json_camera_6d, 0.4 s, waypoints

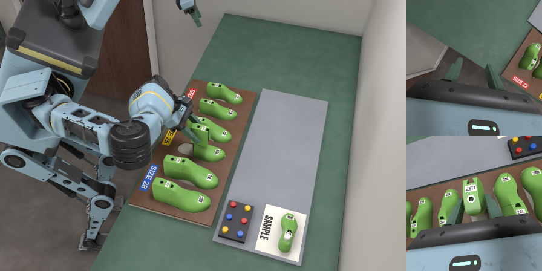R -15 -6 1331, 64 64 42, -30 71 -63, 47. L -19 -467 1643, 42 59 69, 4 75 -67, 53. Base. Camera 1099, 0 -67 -74
{"right": {"position": [-0.015, -0.006, 1.331], "rotation": [0.706, -0.280, -0.650, -0.302, 0.711, -0.635], "gripper": 0.047}, "left": {"position": [-0.019, -0.467, 1.643], "rotation": [0.907, -0.308, -0.288, 0.042, 0.746, -0.665], "gripper": 0.053}, "base": [0.000, 0.000, 0.000]}

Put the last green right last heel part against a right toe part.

{"right": {"position": [-0.058, -0.018, 1.346], "rotation": [0.707, -0.286, -0.647, -0.302, 0.706, -0.641], "gripper": 0.036}, "left": {"position": [-0.019, -0.467, 1.642], "rotation": [0.906, -0.308, -0.288, 0.042, 0.746, -0.665], "gripper": 0.053}, "base": [0.000, 0.000, 0.000]}
